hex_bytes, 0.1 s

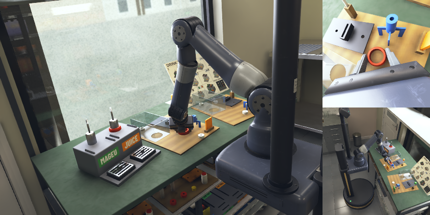R 33 595 1172, 8 74 67, 99 0 -12, 55. Base. Camera 620, -5 37 93, 99 13 0

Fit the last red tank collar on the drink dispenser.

8468007A9800800800969800800800
